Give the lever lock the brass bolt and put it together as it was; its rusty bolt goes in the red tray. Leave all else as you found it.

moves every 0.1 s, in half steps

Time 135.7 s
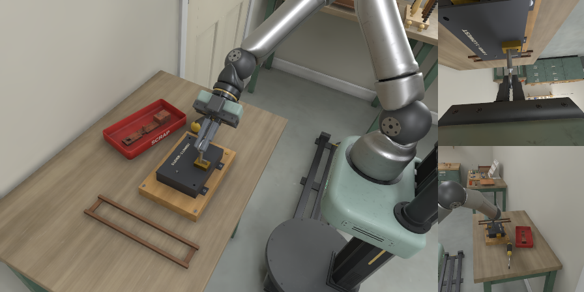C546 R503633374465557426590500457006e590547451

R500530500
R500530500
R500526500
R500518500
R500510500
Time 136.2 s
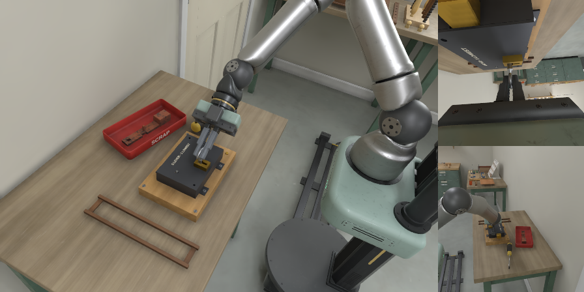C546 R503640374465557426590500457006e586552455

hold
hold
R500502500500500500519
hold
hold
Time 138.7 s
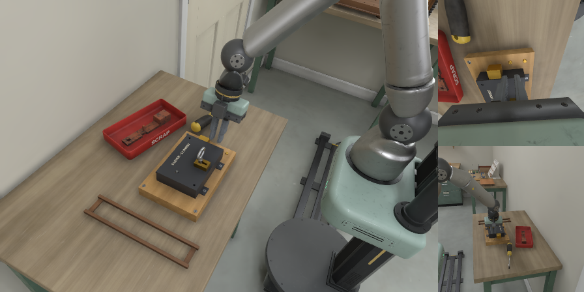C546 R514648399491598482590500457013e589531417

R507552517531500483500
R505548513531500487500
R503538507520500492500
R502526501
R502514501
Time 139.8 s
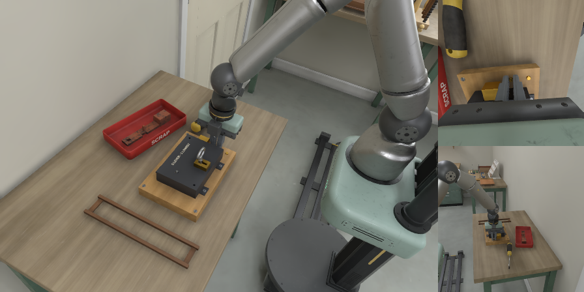C546 R515658401500600500590500457008e578536410

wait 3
R500484500500498500500
R498466499500492500500
R490452500500480500500
R480446501500468500500
R464448499500464500500
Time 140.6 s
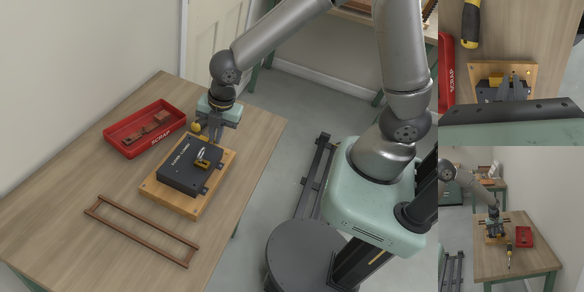C546 R513649401500600500596500471008e583533411

R450460499500464500500
R438476501500462500500
R437490500500464500500
R450508499500470500500
R467520499500468500500
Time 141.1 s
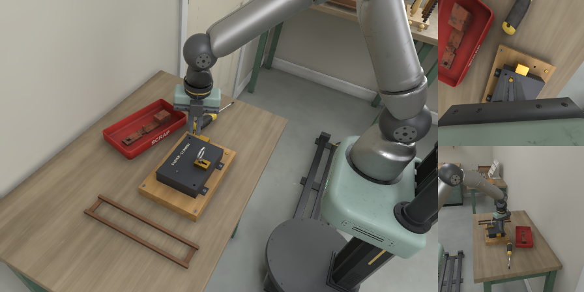C546 R498644401501600500600499504008e575539414

R484518501502440501500
R494510501499416502500
R500502500499442502500
R500500500500480500500
hold
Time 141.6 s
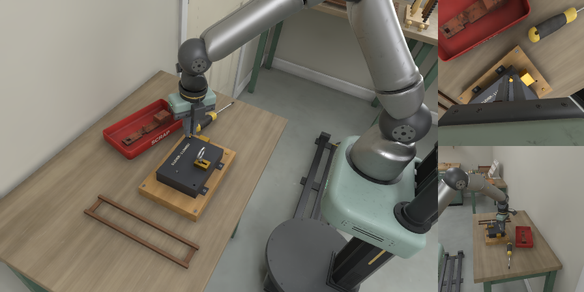C546 R496646401500600500587500549008e572542419

hold
R502506501
R501512498
R500510500
R500504500
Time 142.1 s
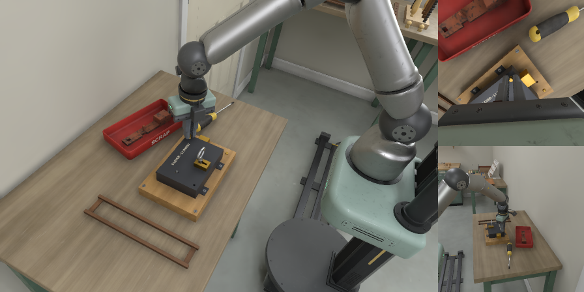C546 R496648401500600500587500549008e572543419

hold
hold
R500504500
R500508500500506500500
R500506500500546500500
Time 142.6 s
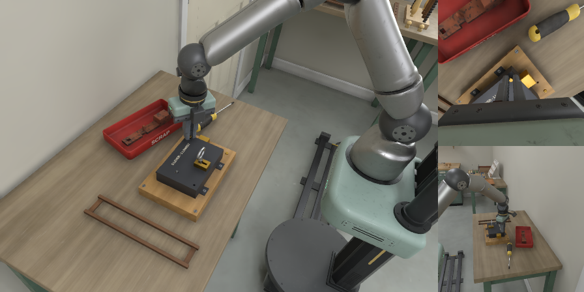C546 R496649401500600500590500543008e571543419

R500502500500588500500
R500502500500604500500
R500502500500606500500
R500502500500608500500
R498502499500610500500
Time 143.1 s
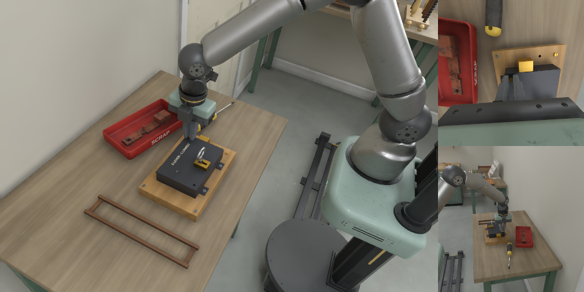C546 R496649401500600500585500448008e571541411

R498502499500610500500
R498502499500608500500
R498502499500608500500
R498502499500608500500
R498502499500608500500
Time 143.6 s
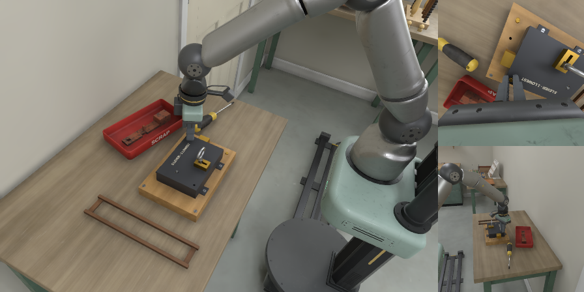C546 R496649401500600500498500400008e571540402

R500502500500608500500
R500502500500608500500
R500502500500608500500
R500502500500608500500
R500502500500610500500
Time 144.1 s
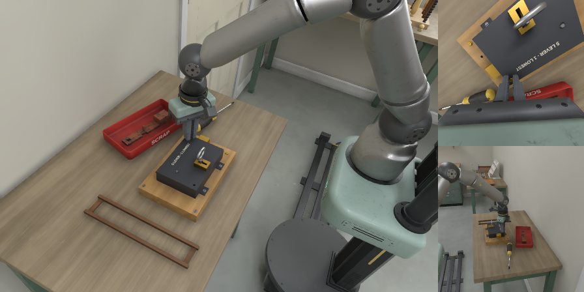C546 R496649401500600500413500451008e571540394

R500502500501610498500
R500502500501608498500
R500502500500608500500
R500502500502608501500
R500502500500608500500
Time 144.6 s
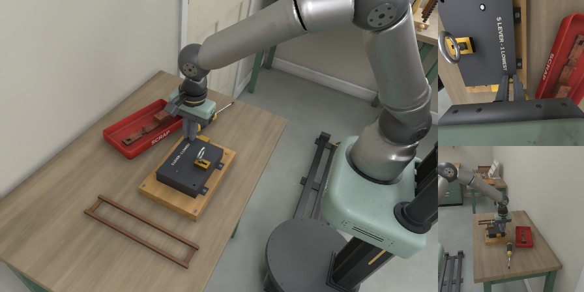C546 R496649401500600500414500551008e571541385

R500502500500608500500
R500502500500608500500
R500502500500600500510
R500502500500562500506
hold
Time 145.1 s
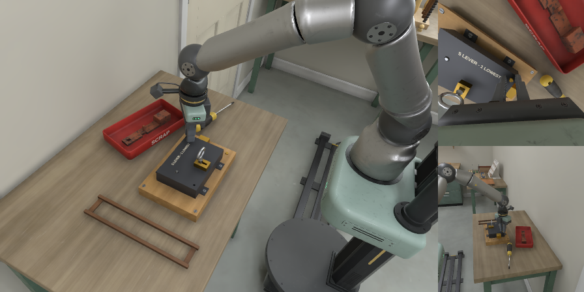C546 R496649401500600500476500597014e570544377

hold
R500498500500492500500
R500500500500454500500
R500500500500414500500
R499500502500396500500
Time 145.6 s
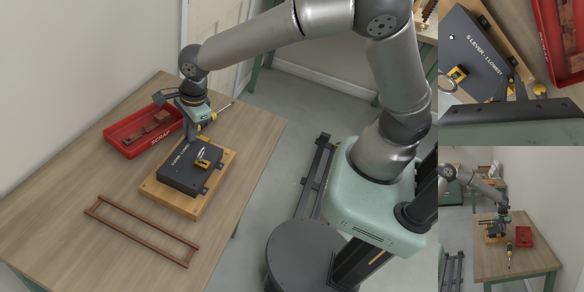C546 R496649401500600500437500578014e570543380

R500500500502394501500
R500500500500392500500
R500498500500392500500
R499500502500394500500
R501500498500394500500
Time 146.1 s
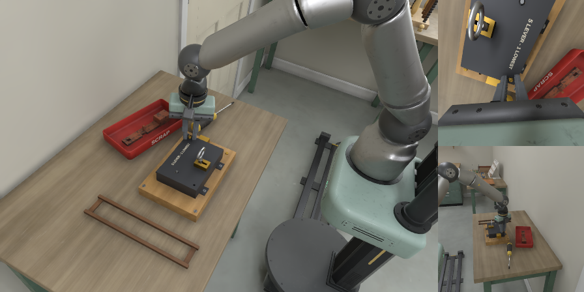C546 R496649401500600500401500486014e571541389

R500500500500392500500
R500500500500392500500
R500500500500392500500
R500500500500392500500
R502500501500394500500
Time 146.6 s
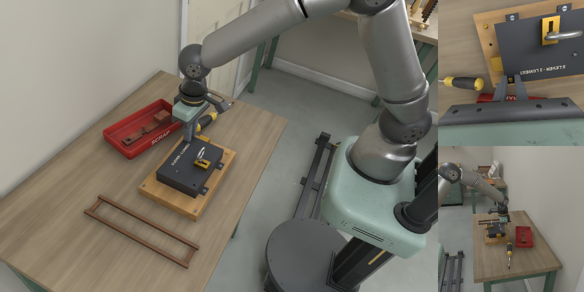C546 R496649401500600500461500408014e571540398

R500500500500394500500
R500500500500394500500
R500500500501394498500
R500500500501392498500
R500500500500392500500e501502523
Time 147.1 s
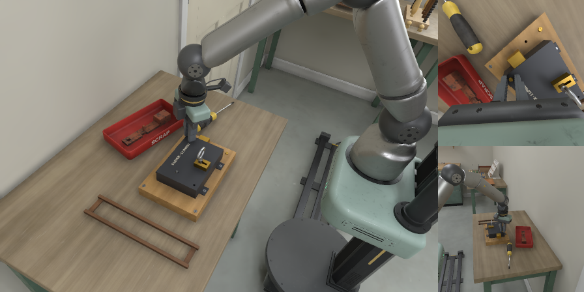C546 R496649401500600500559500419014e571540406

R500500500500394500500
R501500498500392500500
R500500500500392500500
R500500500500394500500
R500500500500394500500
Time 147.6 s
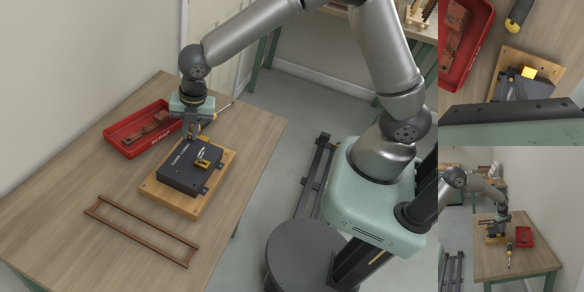C546 R496649401500600500600500508014e571542414

R499500502500392500500
R500500500500392500500
R500500500500394500500
R500500500500394500500
R500500500500400500500
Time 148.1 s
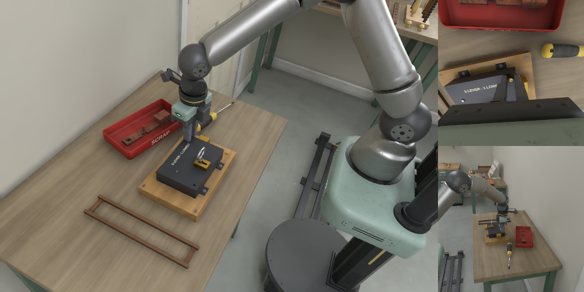C546 R496649401500600500545500589014e571545423

R500500500500438500500
hold
R500500500500498500500
hold
R500500500500500500486
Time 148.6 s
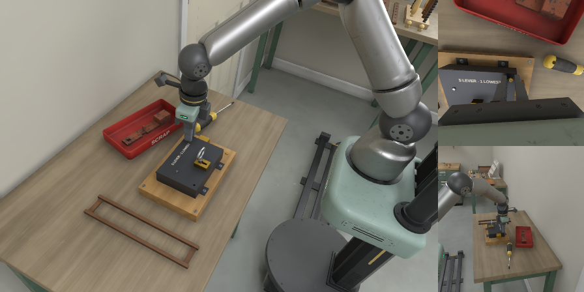C546 R496649401500600500528500596010e571546426

hold
hold
hold
R500500500500508500500
R500500500498546499500
R500500500498586499500
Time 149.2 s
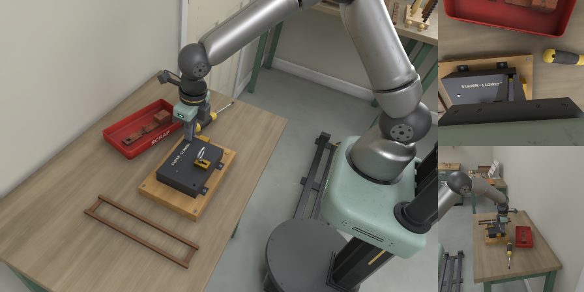C546 R496649401500600500542500591008e571545425

R501500498500604500500
R501502498500606500500
R501502498501606498500
R500502500501608498500
R500502500500608500500
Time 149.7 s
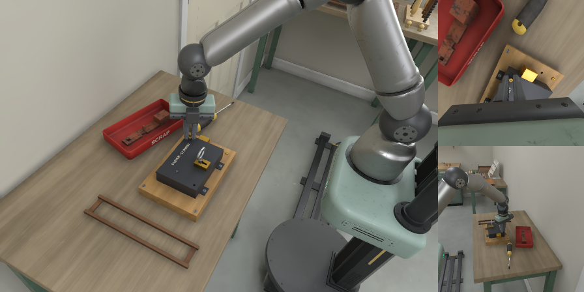C546 R496649401500600500600500502008e571542415

R500502500500608500500
R500502500500606500500
R500502500500608500500
R498502499500608500500
R498502499500606500500
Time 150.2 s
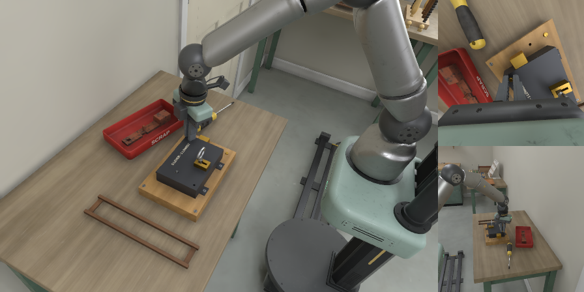C546 R496649401500600500553500415008e571540407

R498502499500606500500
R500502500500608500500
R500502500500608500500
R500502500500608500500
R500502500500606500500
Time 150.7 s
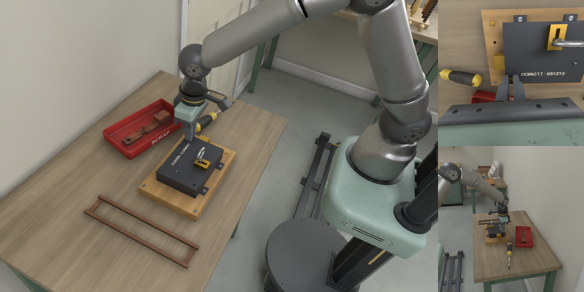C546 R496649401500600500454500411008e571540398

R500502500500606500500
R500502500500608500500
R500502500500608500500
R500502500500606500500
R500502500500606500500
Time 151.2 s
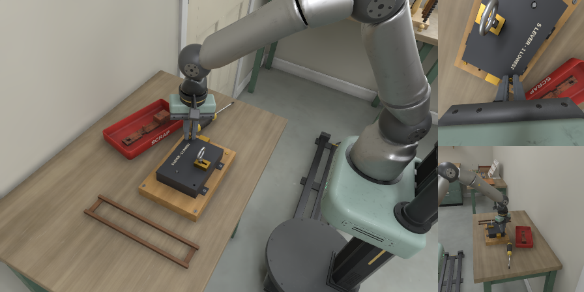C546 R496649401500600500400500493008e571540390

R500502500500608500500
R500502500500608500500
R500502500500608500500
R500502500501606498500
R500502500501606498500
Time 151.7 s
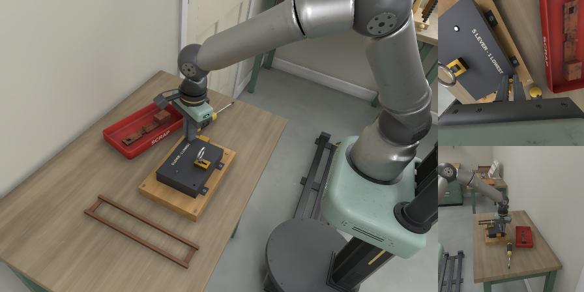C546 R496649401500600500442500582008e570542381

R500502500500600500510
R500500500500562500506
R500500500500512500500
R500500500500456500500
R500500500500414500500
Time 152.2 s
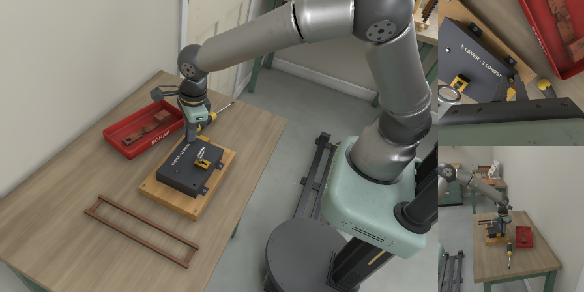C546 R496649401500600500454500589014e570544378

R499500502500396500500
R500500500500392500500
R500500500500392500500
R500498500499392502500
R500500500500392500500
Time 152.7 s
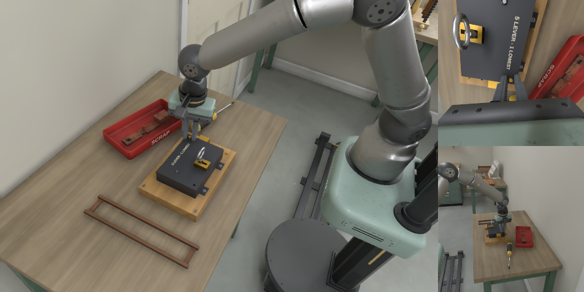C546 R496649401500600500400500506014e571541387

R500500500500394500500
R500500500500394500500
R502500501500394500500
R500500500498392499500
R500500500498392499500
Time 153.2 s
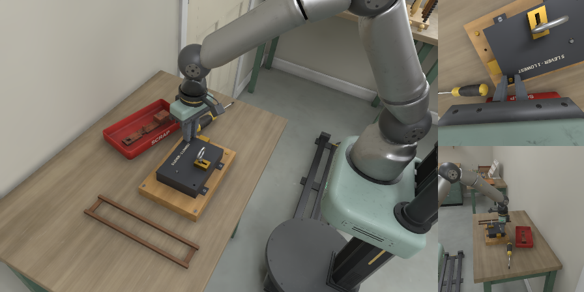C546 R496649401500600500443500418014e571540396

R500500500500394500500
R500500500500394500500
R500500500500394500500
R500502500500392500500
R500500500500392500500
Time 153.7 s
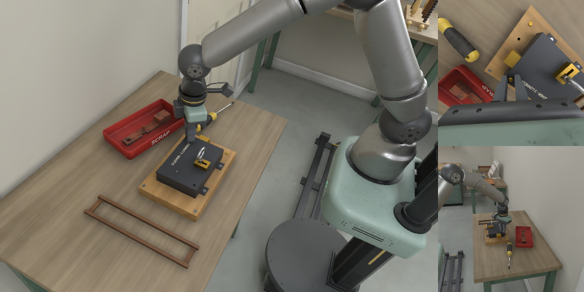C546 R496649401500600500541500409014e571540404

R500500500500394500500
R500500500500394500500
R500500500500392500500
R500500500500392500500
R500500500500394500500e500506524
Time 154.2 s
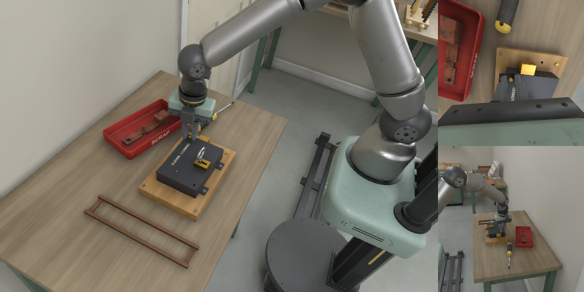C546 R496649401500600500599500488014e571542413

R500500500500394500500
R500500500500394500500
R500500500500392500500
R500500500498392499500
R500500500498394499500
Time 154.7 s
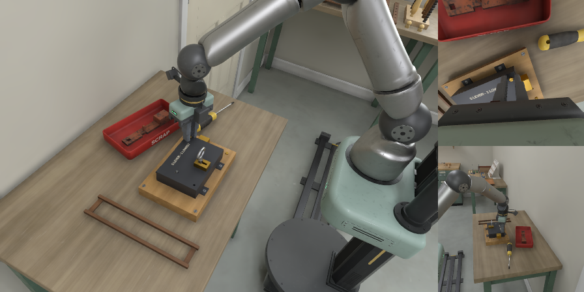C546 R496649401501600500562500579014e571544421

R500500500499400502500
R500502500499438502500
R500500500500480500500
R500500500
hold
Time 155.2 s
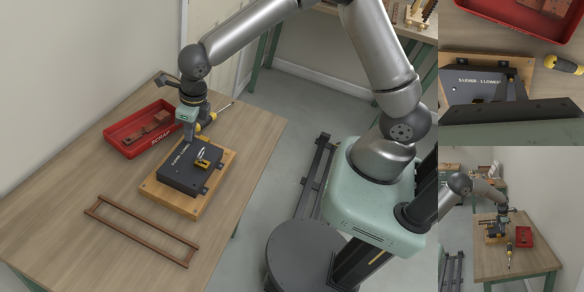C546 R496649401500600500528500596014e571546426

R500500500500500500486
hold
hold
hold
R500500500500508500500
R500500500500546500500
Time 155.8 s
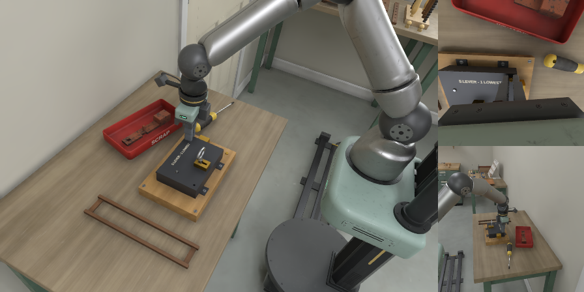C546 R496649401500600500531500595008e571546426

R500500500500586500500
R500500500500604500500
R500500500500608500500
R500500500501606498500
R500500500501606498500
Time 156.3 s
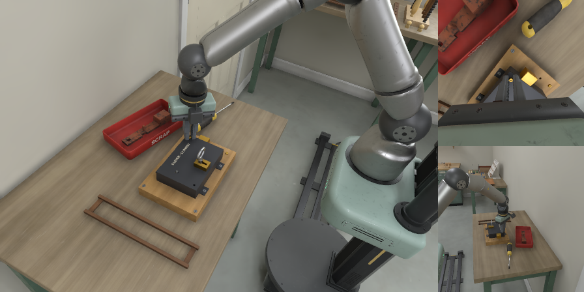C546 R496649401500600500597500522008e571543417

R500500500500608500500
R500500500500608500500
R500500500500606500500
R500500500500606500500
R500500500501608498500
